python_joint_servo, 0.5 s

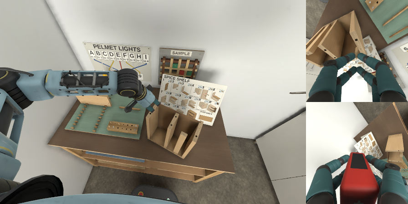R joints 142 105 -91 131 -85 101 67, 366 -400 628, 63 0 -78, -60 65 -48, 33, tips 19 -23 130, 19 26 130, -19 24 130, -19 -25 131. L joints 85 45 -96 119 64 -62 -55, 473 60 359, 36 -29 -89, 70 71 5, 3, tips 18 8 131, 19 -11 131, -19 -7 130, -19 6 130. Torso joints 923. Base. Head 8 52. Camera 128 9 817, 61 9 -79, 14 -99 0
right.servo_j([2.473, 1.827, -1.585, 2.284, -1.479, 1.756, 1.168])
right.gripper.move(0.033)
right.move_thumb(0.019, -0.023, 0.130)
right.move_index(0.019, 0.026, 0.130)
right.move_middle(-0.019, 0.024, 0.130)
right.move_ring(-0.019, -0.025, 0.131)
left.servo_j([1.486, 0.782, -1.667, 2.079, 1.122, -1.086, -0.956])
left.gripper.move(0.003)
left.move_thumb(0.018, 0.008, 0.131)
left.move_index(0.019, -0.011, 0.131)
left.move_middle(-0.019, -0.007, 0.130)
left.move_ring(-0.019, 0.006, 0.130)
torso.move(0.923)
base.move(0.000, 0.000, 0.000)
head.move(0.139, 0.906)

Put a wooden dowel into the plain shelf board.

right.servo_j([2.476, 1.822, -1.581, 2.282, -1.473, 1.761, 1.172])
right.gripper.move(0.019)
right.move_thumb(0.018, 0.014, 0.110)
right.move_index(0.020, -0.028, 0.085)
right.move_middle(-0.018, -0.029, 0.090)
right.move_ring(-0.018, 0.029, 0.086)
left.servo_j([1.426, 0.405, -1.664, 1.883, 0.952, -1.072, -0.683])
left.gripper.move(0.000)
left.move_thumb(0.018, 0.004, 0.129)
left.move_index(0.018, -0.003, 0.128)
left.move_middle(-0.019, -0.002, 0.128)
left.move_ring(-0.019, 0.001, 0.128)
